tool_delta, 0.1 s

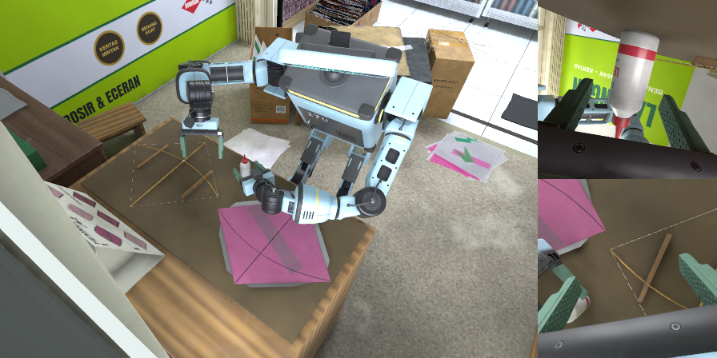R -214 851 850, -1 91 -40, -100 -1 2, 110. L -73 961 888, -45 21 87, -89 0 -46, 75. Base. Camera 1034, 1 75 66, 100 -1 0

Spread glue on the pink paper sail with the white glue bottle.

R500500500 L503500518500500500500 B500500500
